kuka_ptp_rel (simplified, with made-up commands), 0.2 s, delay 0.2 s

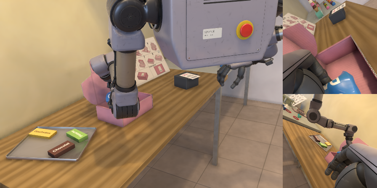R joints -32 81 135 116 -35 -69, 290 -240 982, 6 34 -94, 16 93 34, 34, tips 15 22 125, 23 71 126, 5 71 125, -13 72 122, -33 72 109. L joints 15 2 100 23 -83 -32, 535 222 899, 0 0 -100, -81 58 0, 6, tips 14 -22 124, 20 -43 123, 5 -44 124, -12 -43 56, -28 -40 51. Torso joints 518. Base. Camera -679 341 1387, 91 -18 -37, -22 -97 -6

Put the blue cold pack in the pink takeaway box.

R: PTP_REL {A1 -0.19, A2 0.17, A3 0.07, A4 0.11, A5 0.23, A6 -0.11}
R: GRIP(34.6)
L: PTP_REL {A1 3.84, A2 -1.50, A3 -8.69, A4 0.47, A5 2.71, A6 -5.08}
L: GRIP(0.0)
